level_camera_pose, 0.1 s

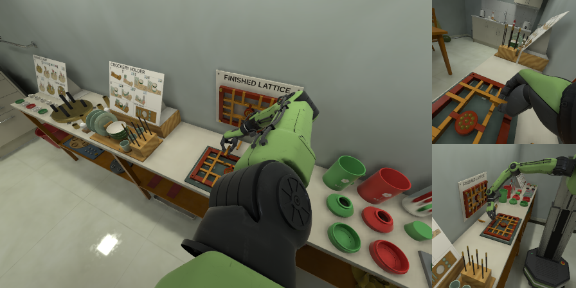R 59 648 537, -17 93 -31, -92 -4 39, 7, tips 15 36 124, 23 58 125, 6 58 125, -10 37 62. Base. Head -65 48. Camera 756, 0 74 67, 100 0 0
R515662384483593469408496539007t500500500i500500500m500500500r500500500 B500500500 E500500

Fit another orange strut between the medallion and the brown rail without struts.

R515663384482593469408496539000t502521492i498490496m499489495 E501500
